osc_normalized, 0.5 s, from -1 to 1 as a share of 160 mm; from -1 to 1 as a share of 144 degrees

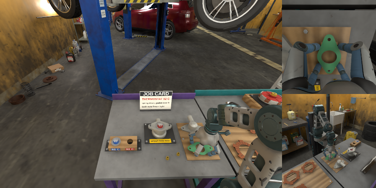R 389 -194 883, 0 0 -100, -69 72 0, 82, tips 0 -50 157, 51 0 157, 0 51 158, -50 0 158. Base. Camera 26 159 1558, 79 -3 -61, -4 -100 0

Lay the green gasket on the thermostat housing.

[0.001, 0.012, 0.145, 0.000, 0.000, 0.000, 0.20, 0.000, 0.006, -0.005, -0.019, 0.000, -0.005, 0.000, -0.021, -0.005, 0.019, 0.000, -0.005, 0.000, 0.000, 0.000]
